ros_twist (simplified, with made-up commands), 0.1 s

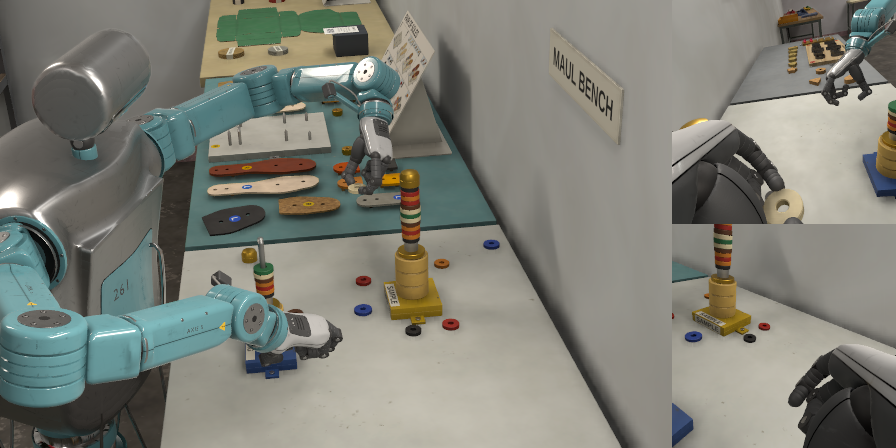R 467 -93 92, -25 43 -87, 87 49 -1, 31, tips 16 15 108, 16 79 108, 6 43 74. L 480 270 204, -37 -33 -87, -65 76 -1, 16, tips 17 -25 107, 17 -67 108, 7 -45 63. Base. Camera 844 -1277 902, -23 87 -43, 97 23 -5

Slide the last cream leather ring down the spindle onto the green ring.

right_twist: {linear: {x: 0.000, y: 0.000, z: 0.000}, angular: {x: 0.00, y: 0.00, z: 0.00}}
right_gripper: {position: 0.031}
right_thumb: {thumb_x: 0.000, thumb_y: 0.000, thumb_z: 0.000}
right_index: {index_x: 0.000, index_y: 0.000, index_z: 0.000}
right_middle: {middle_x: 0.000, middle_y: 0.000, middle_z: 0.000}
left_twist: {linear: {x: -0.080, y: -0.216, z: 0.027}, angular: {x: -0.01, y: -0.02, z: 0.18}}
left_gripper: {position: 0.001}
left_thumb: {thumb_x: 0.000, thumb_y: 0.000, thumb_z: 0.000}
left_index: {index_x: 0.000, index_y: 0.000, index_z: 0.000}
left_middle: {middle_x: 0.000, middle_y: 0.000, middle_z: 0.000}
cmd_vel: {linear: {x: 0.000, y: 0.000}, angular: {z: 0.00}}
